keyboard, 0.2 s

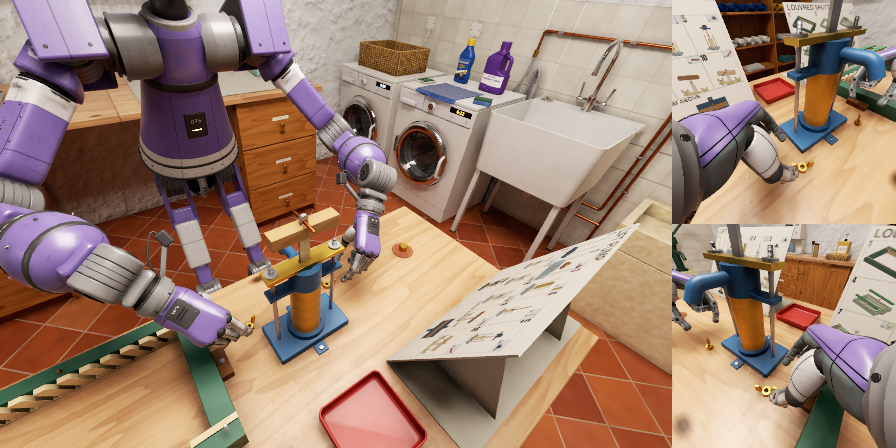R -163 505 321, 29 87 41, 82 0 -57, 28, tips 15 17 124, 14 77 126, 6 43 74, -10 40 66. L 37 505 467, -48 87 -15, -30 0 95, 28, tips 15 -17 124, 15 -76 126, 7 -43 75, -10 -40 66. Base. Camera 572, 3 63 78, 100 -5 0

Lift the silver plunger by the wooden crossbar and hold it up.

R> a2 r12 s10 e5 L> d10 r13 q4 x1
